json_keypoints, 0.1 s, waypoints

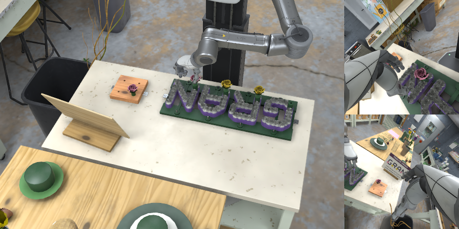R 384 -301 468, 0 0 -100, 100 0 0, 104, tips 9 -10 133, 25 112 135, 7 113 135, -11 113 131. L 529 39 160, -1 0 -100, 25 97 0, 54, tips 13 -16 134, 26 -86 136, 7 -86 135, -11 -43 71. Base. Camera 1744 552 1460, -58 -29 -76, -39 92 -5
{"right": {"points": [384.3, -300.9, 587.9, 322.3, -301.0, 468.0, 446.0, -301.0, 467.8], "thumb": [8.8, -10.0, 133.1], "index": [24.9, 112.2, 134.9], "middle": [6.5, 112.7, 135.3], "ring": [-11.4, 113.1, 131.4]}, "left": {"points": [530.3, 38.0, 280.0, 538.3, 74.3, 160.1, 520.2, 2.9, 159.9], "thumb": [12.9, -15.8, 134.3], "index": [25.6, -85.8, 135.8], "middle": [6.9, -85.6, 135.1], "ring": [-10.8, -43.2, 71.0]}, "base": [0.0, 0.0, 0.000]}

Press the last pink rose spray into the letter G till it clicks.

{"right": {"points": [384.8, -300.5, 587.8, 322.9, -300.5, 467.9, 446.6, -300.4, 467.7]}, "left": {"points": [540.4, -1.2, 280.5, 549.0, 34.8, 160.4, 531.5, -37.7, 160.6], "thumb": [13.3, -15.9, 134.3], "middle": [6.9, -85.5, 135.1], "ring": [-10.8, -43.3, 70.6]}, "base": [0.8, -0.3, -0.001]}
